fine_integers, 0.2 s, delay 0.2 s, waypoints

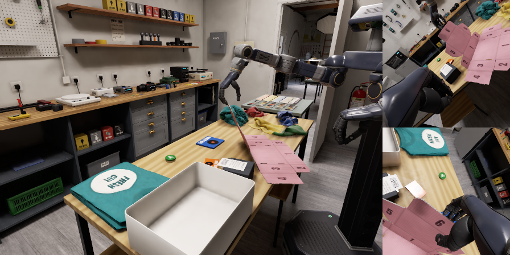R 656 31 1102, -31 -4 -95, 94 11 -31, 45, tips 15 17 124, 21 77 125, 4 76 126, -12 77 122, -27 79 109. L 337 446 1072, 13 -11 -99, -76 62 -17, 0, tips 14 -43 123, 22 -51 126, 4 -50 125, -12 -51 122, -27 -53 110. Base. Camera 747 1115 1336, 10 -94 -33, -99 -10 -1
65599,3063,110242,-19314,-21770,3474,4467,1542,1687,12442,2138,7667,12539,380,7642,12568,-1227,7744,12155,-2731,7932,10940,33676,44566,107187,-13134,27639,-2417,0,1364,-4257,12278,2179,-5085,12559,368,-5037,12511,-1228,-5098,12173,-2711,-5315,10956,0,0,0

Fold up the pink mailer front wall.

64374,2380,111708,-19315,-21766,3486,5821,1542,887,12442,2138,8468,12539,380,8442,12568,-1227,8444,12155,-2731,8632,10940,33571,44604,107198,-13134,27637,-2428,45,1464,-4341,12257,2139,-4878,12484,387,-5033,12558,-1227,-5105,12172,-2704,-5322,10955,5,-22,3
